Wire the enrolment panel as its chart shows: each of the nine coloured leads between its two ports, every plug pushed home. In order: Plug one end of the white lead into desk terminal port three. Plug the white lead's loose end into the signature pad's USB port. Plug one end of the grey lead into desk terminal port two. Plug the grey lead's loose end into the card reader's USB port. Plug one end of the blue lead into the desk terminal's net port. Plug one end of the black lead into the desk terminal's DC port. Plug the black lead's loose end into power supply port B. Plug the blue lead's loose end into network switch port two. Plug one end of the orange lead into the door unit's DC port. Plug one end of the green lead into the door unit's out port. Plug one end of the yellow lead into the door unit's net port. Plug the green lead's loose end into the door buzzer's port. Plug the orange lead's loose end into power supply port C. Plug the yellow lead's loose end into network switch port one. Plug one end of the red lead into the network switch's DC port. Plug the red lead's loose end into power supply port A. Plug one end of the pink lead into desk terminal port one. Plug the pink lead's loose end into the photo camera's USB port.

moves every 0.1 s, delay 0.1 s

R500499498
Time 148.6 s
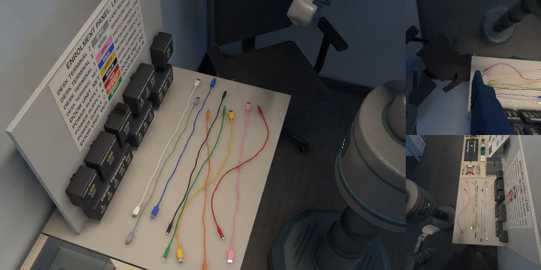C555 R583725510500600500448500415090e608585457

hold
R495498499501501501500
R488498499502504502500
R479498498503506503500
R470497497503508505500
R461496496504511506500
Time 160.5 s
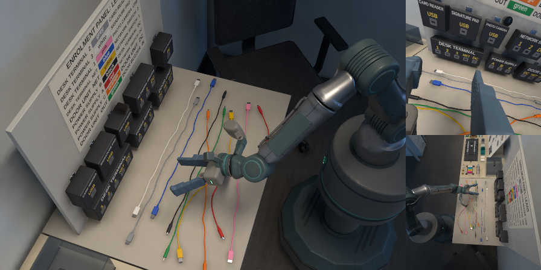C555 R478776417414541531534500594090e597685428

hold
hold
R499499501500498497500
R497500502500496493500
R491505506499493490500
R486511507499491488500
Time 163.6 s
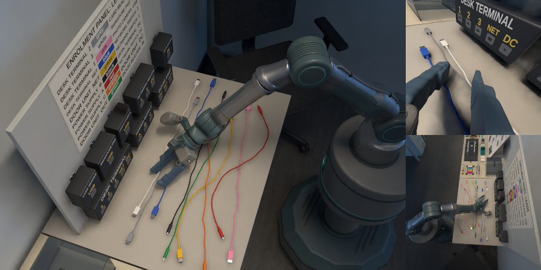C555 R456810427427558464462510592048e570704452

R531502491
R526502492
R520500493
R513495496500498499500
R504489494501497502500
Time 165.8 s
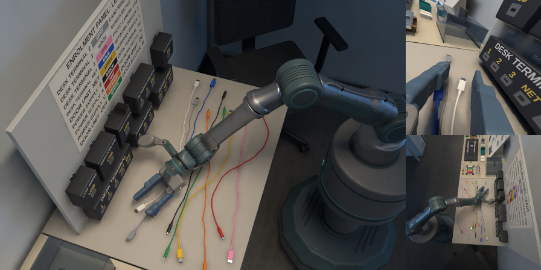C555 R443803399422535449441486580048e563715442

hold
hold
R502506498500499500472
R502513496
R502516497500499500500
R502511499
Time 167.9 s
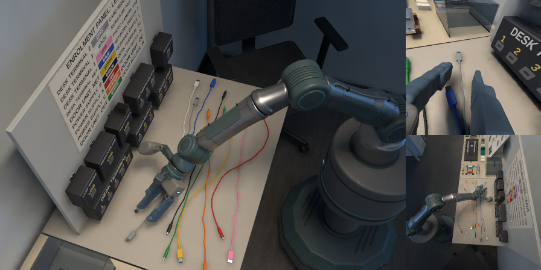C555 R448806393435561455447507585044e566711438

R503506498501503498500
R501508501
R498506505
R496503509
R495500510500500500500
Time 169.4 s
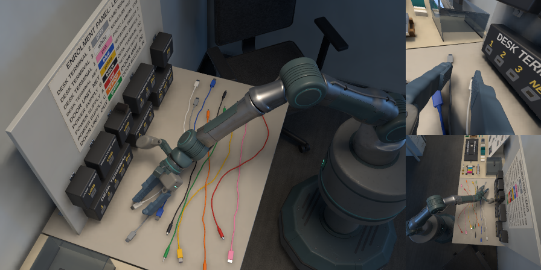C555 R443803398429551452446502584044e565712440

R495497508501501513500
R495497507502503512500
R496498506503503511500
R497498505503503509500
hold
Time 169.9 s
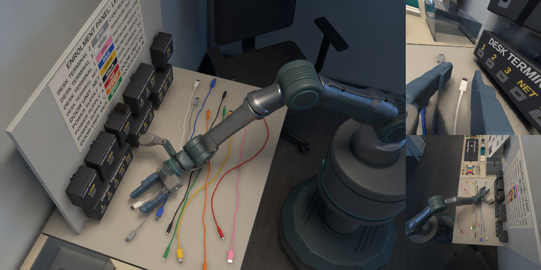C555 R440803402418538456449488585044e563715441

R501498501500501502500
hold
hold
R502506497500498500477
R503512494500496500500
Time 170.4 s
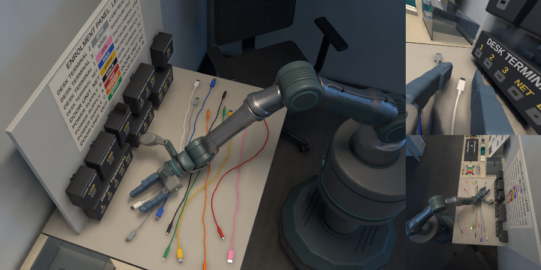C555 R440803402417535457450487586044e563715440

R503515496
R502511498500498500500
R502508500
R501505500
hold
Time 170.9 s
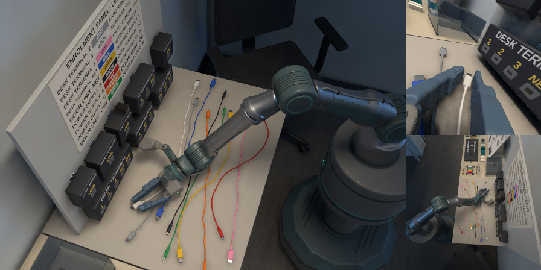C555 R441809400419535454447487584020e560719440

hold
R501504501501500500480
hold
hold
hold
hold
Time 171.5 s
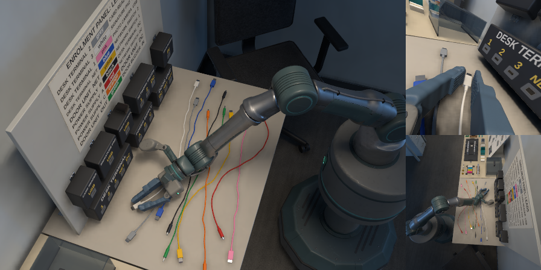C555 R441809400419535453446487583015e560720440

hold
R501501502
R501490502501501499500
R501476503501502498500
R502465502501504493500
R503467502501506488500
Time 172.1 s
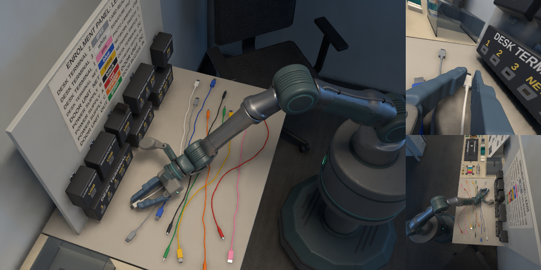C555 R440806401419536455447487584015e562717440

R502479504502509486500
R501491505504512486500
R501497506505514488500
R503498506505516489500
R503498506505516492500
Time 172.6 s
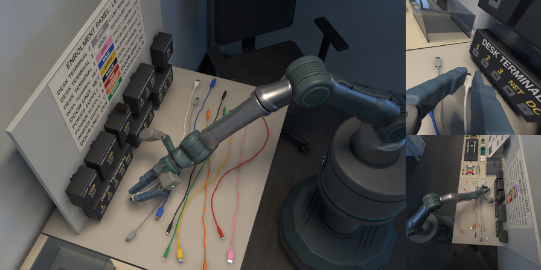C555 R441797403422555470460494592015e568708437

R502497505505515496500
R502498505505516498500
R501497506505517501500
R502497505504518503500
R502497506504517505500
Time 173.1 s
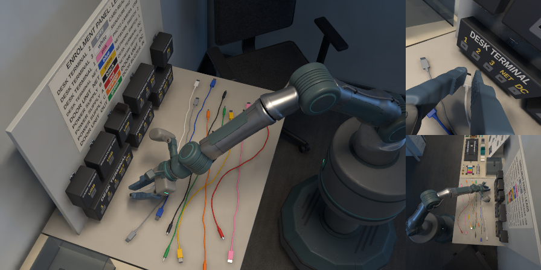C555 R441797405422563497487488598015e570708430

R502496506504516508500
R501496505504516509500
R500496505503515511500
R500496505503514512500
R499499506502512513500
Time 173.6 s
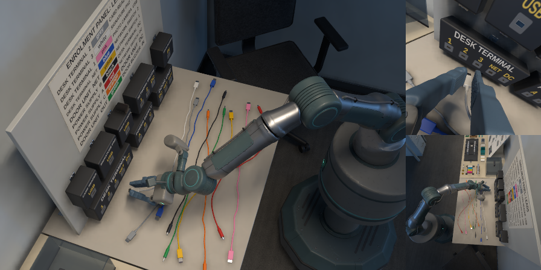C555 R441795408418552524518482597015e570712422

R497501504502510513500
R494505505501507511500
R492509505501505508500
R492507505500503505500
R494504503
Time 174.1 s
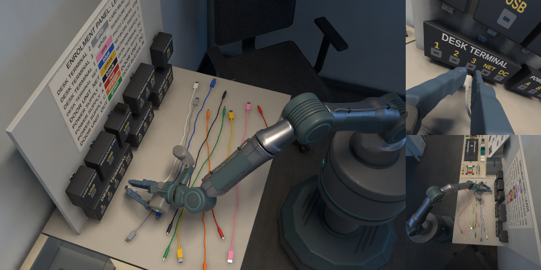C555 R438797411415534539536485592015e565722417

R497499502
R499498501
hold
hold
R500498501
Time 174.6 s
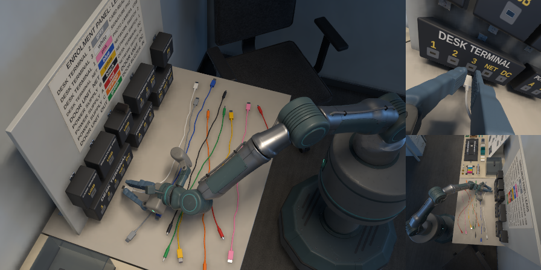C555 R436799412415533540537485592015e564725417

R495497504501503501500
R490496506502505502500
R489497506501504502500
R492496504
R494497503500500501500
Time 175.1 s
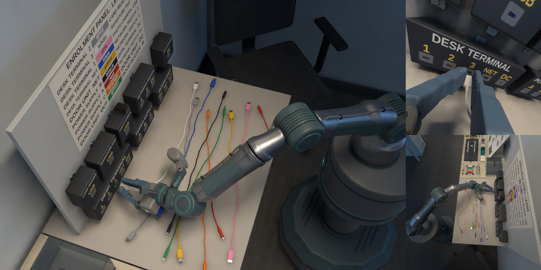C555 R432798414416531545542485589015e562729416

R495497503
R494497503
R493497504
R491498505
R491499506
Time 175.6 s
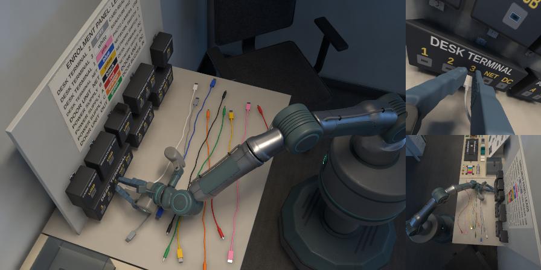C555 R430798414416531545542484589014e561731417

R493499505
hold
hold
R497499503
R500499502500501502510
R501499502500501501508
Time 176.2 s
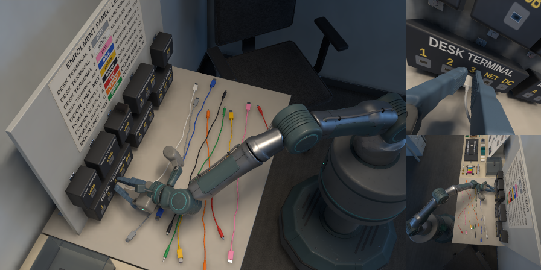C555 R429798414416531544541484590014e560732417

hold
hold
R502496500
R508487497
R516477495
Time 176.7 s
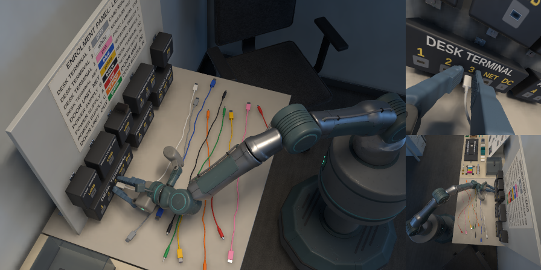C555 R429798415416531545542485589022e560732417

R527472500500503500500
R533476510499506499500
R533485527499510497500
R530494543499513497500
R526500552499515497500
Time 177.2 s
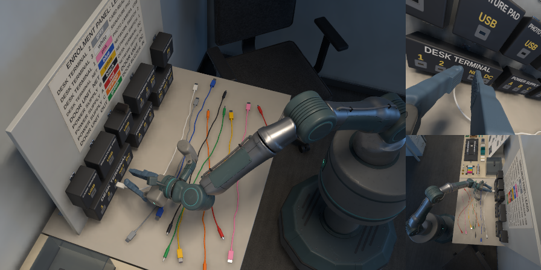C555 R441788418420532550548485586022e568718418

R525502554500515498500
R524502554500516498500
R525502554500516498500
R525502553500516498500
R525502553500516499500
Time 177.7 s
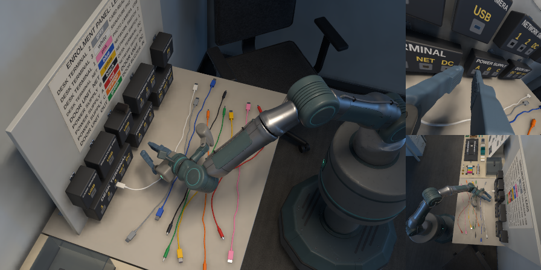C555 R454789444436535569568483571022e569712425

R525502554500517499500
R525502554500517499514
R525502553500517500500
R525502552500517500500
R526502552500518500500
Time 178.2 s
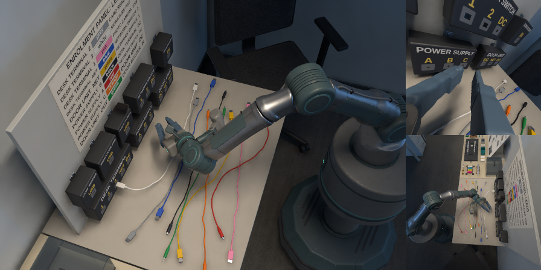C555 R467790470458536584585483550022e568710434

R526501552500518500500
R526501552500518501500
R526501552500518502500
R525502551500519502500
R525502551500519502500
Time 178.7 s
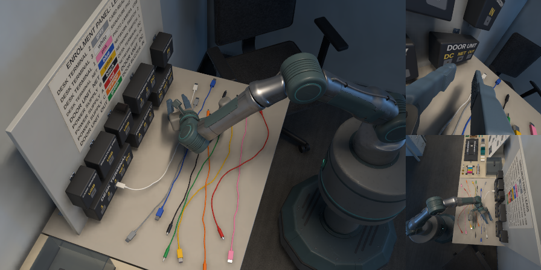C555 R480792497486536592596484521036e565711445

R526503550500519502500
R526504548500518502500
R522510541501517501500
R517516532501514501500
R510519518500509500500
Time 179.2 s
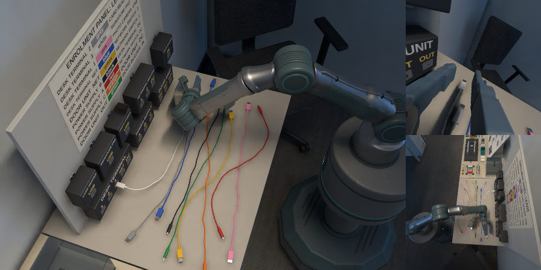C555 R492795521515536592599487489036e560717457

R505517506500505499500
R502511500
hold
hold
hold
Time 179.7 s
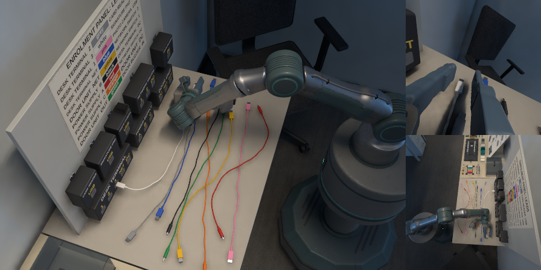C555 R495802525524535590597486480036e557725460

R497504498500500500484
R493509496
R493511496
R496508499
R500507500
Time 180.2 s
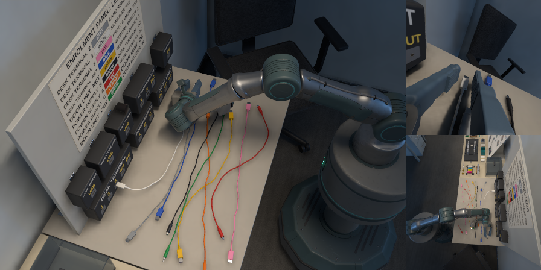C555 R492806524524535590597486480020e555729460

R501506500
R501505500
R501504501
hold
R502502501
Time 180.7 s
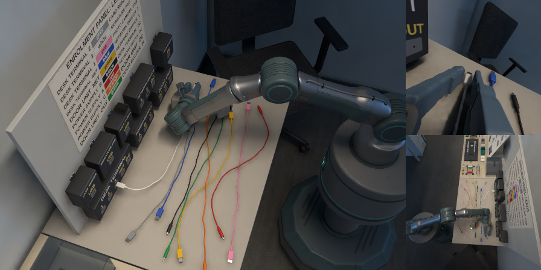C555 R492809524524535591597486480020e554731460

hold
hold
R502502500499500499480
hold
hold
hold
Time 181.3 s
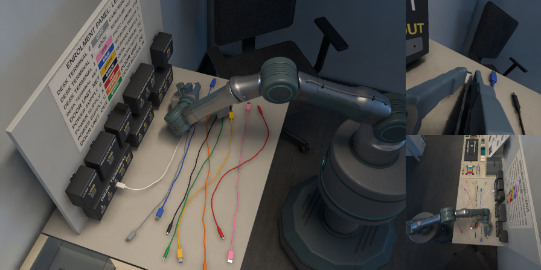C555 R492809524524535591597487480014e554731460

R502494500500499500500
R502481500500498500500
R498467494499494501500
R493460482498490501500
R486463468498485500500
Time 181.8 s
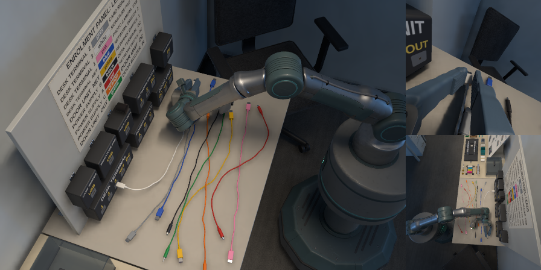C555 R491801523518536591598487486014e556725459

R481471457498482498500
R480479452498481498500
R479482450499481499500
R479483449499481499500
R478483449499481499500
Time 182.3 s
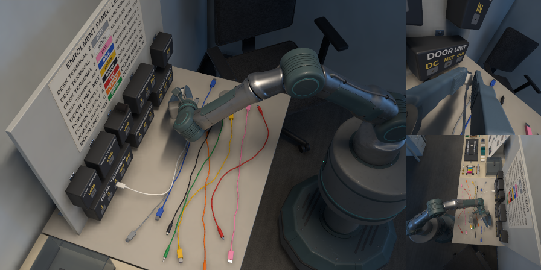C555 R480788500489539592597484518014e565711448

R479483449498482500500
R479483449498482500500
R479483448499482500500
R479482448499482501500
R479482448499482501500
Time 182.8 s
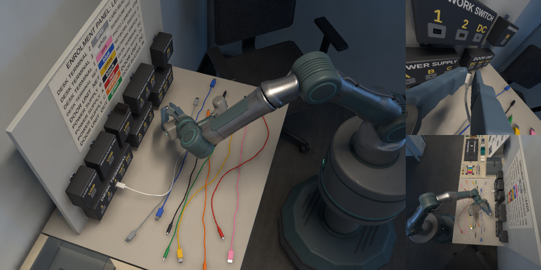C555 R468781473461541583586484548014e571704438

R479482448500482501500
R479482448500482501500
R480483448500482502500
R480483448500483502500
R480482448500483502500
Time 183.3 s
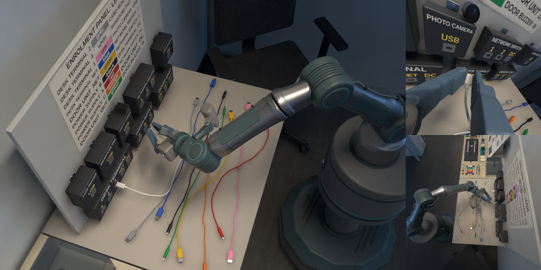C555 R456772447437540567568485572014e576701430

R479482447500483502500
R480482448501483503500
R480485451501484503500
R479489456501485503500
R480497468501489502500
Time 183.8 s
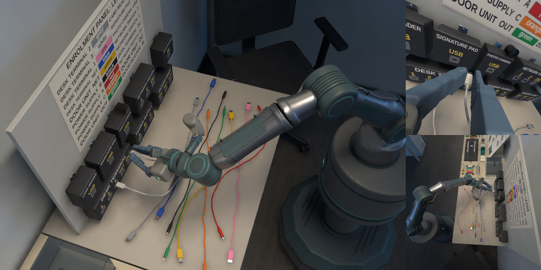C555 R445765420420537547545486588014e577702424

R484506486501493501500
R489509499501496500500
R494504503
R498499503
R499499502
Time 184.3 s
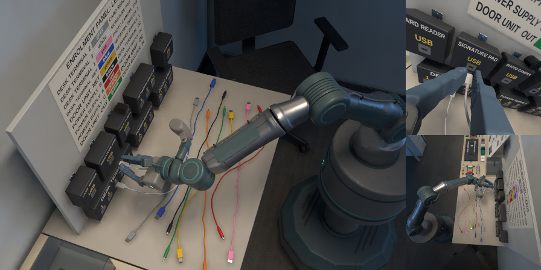C555 R438767415415535540537485592014e574707422

hold
hold
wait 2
R501498500
R500498501
R496497503500501500500
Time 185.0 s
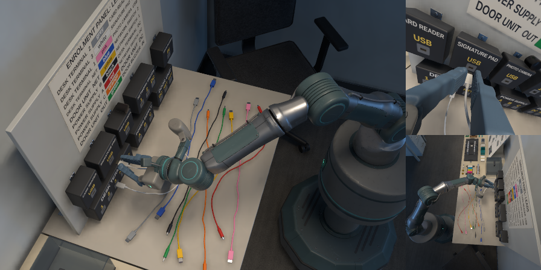C555 R437767415415536540537485592014e573708423

R491496505
R490497504
R493498503
R496498502501500501500
R495497503
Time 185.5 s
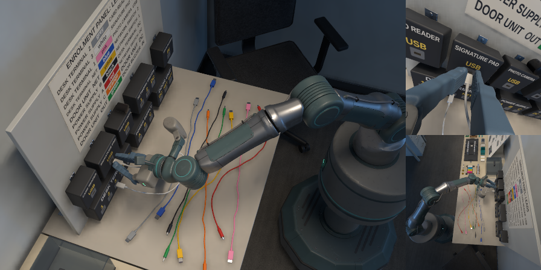C555 R433767417416536541538485591014e571711423

R493498503
R493498503
R492498504
R490498504
hold
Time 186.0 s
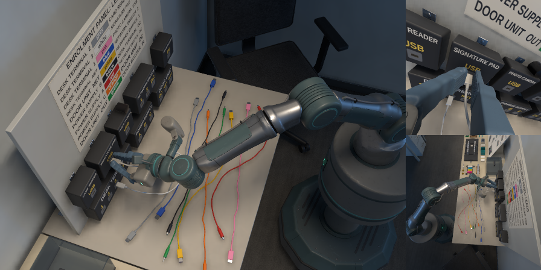C555 R431767417416536541538484591014e569712423

R494499503
hold
hold
R497499502
R499499501500500501510
R500499501500500501508
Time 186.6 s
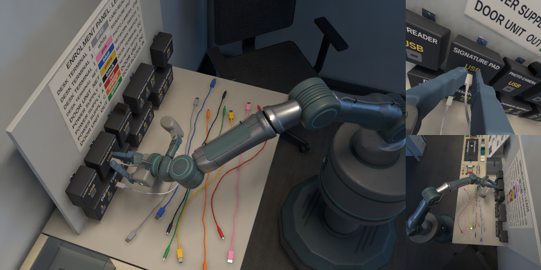C555 R431767417416536541538484591014e569713423

hold
hold
R504495499
R509486496499499500500
R517475492499498499500
